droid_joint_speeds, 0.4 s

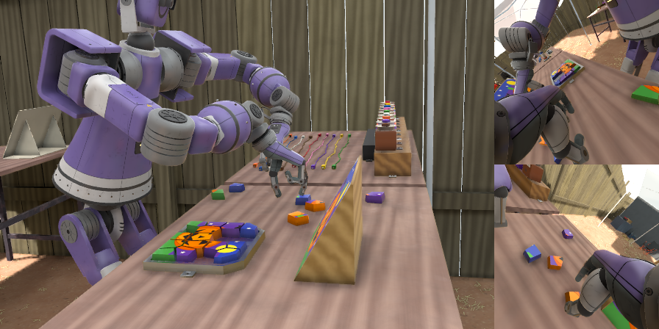R joints 87 17 -89 110 34 -74 63, 426 104 914, 0 0 -100, 83 55 0, 27, tips 15 17 125, 15 76 125, 6 43 74, -10 40 66. L joints 82 91 -86 127 111 -48 -65, 296 254 928, 0 -1 -100, -10 99 -1, 28, tips 16 -17 107, 16 -77 108, 6 -43 74, -10 -40 66. Torso joints 468. Base. Camera 976 -1073 1252, -49 85 -20, 87 49 -6

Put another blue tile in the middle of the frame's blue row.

[-0.11, -0.91, -0.05, -0.75, -0.24, -0.41, 0.54, 0.72, 0.000, 0.000, 0.000, 0.000, 0.000, 0.000, 0.000, 0.000, 0.000, 0.000, 0.000, 0.000, 0.00, 0.47, -0.09, -0.40, 0.56, 0.07, -0.44, 0.70, 0.000, 0.000, 0.000, 0.000, 0.000, 0.000, 0.000, 0.000, 0.000, 0.000, 0.000, 0.000, 0.001, 0.000, 0.000, 0.000]
